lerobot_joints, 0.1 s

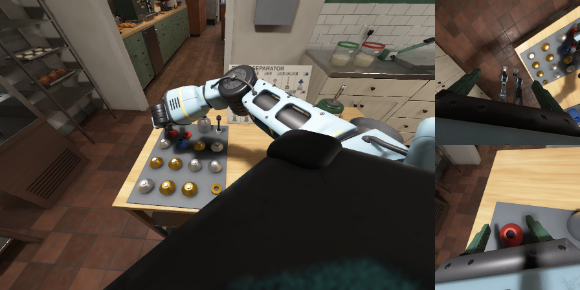R joints 110 17 -123 61 -121 51 90, 731 -233 904, 62 -27 -74, -39 -92 1, 76. L joints 134 27 -80 75 108 -115 54, 506 168 1267, 0 0 -100, 0 -100 0, 110. Torso joints 464. Base. Head -40 48. Camera 137 -51 1380, 51 -43 -74, -64 -77 0
{"right_j1.pos": 110.4, "right_j2.pos": 17.2, "right_j3.pos": -123.5, "right_j4.pos": 60.8, "right_j5.pos": -121.0, "right_j6.pos": 51.5, "right_j7.pos": 90.2, "right_grip.pos": 69, "left_j1.pos": 134.0, "left_j2.pos": 26.7, "left_j3.pos": -80.5, "left_j4.pos": 75.2, "left_j5.pos": 107.8, "left_j6.pos": -114.9, "left_j7.pos": 54.4, "left_grip.pos": 100, "t1.pos": 463.6, "forward.pos": 0.0, "left.pos": 0.0, "turn_left.pos": 0.0, "pan.pos": -40.0, "tilt.pos": 47.9}

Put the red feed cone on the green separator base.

{"right_j1.pos": 108.8, "right_j2.pos": 17.0, "right_j3.pos": -124.1, "right_j4.pos": 62.4, "right_j5.pos": -123.8, "right_j6.pos": 51.6, "right_j7.pos": 93.8, "right_grip.pos": 69, "left_j1.pos": 134.0, "left_j2.pos": 26.6, "left_j3.pos": -80.5, "left_j4.pos": 75.2, "left_j5.pos": 107.8, "left_j6.pos": -114.9, "left_j7.pos": 54.4, "left_grip.pos": 100, "t1.pos": 463.6, "forward.pos": -0.1, "left.pos": -0.1, "turn_left.pos": 0.0, "pan.pos": -40.0, "tilt.pos": 47.9}
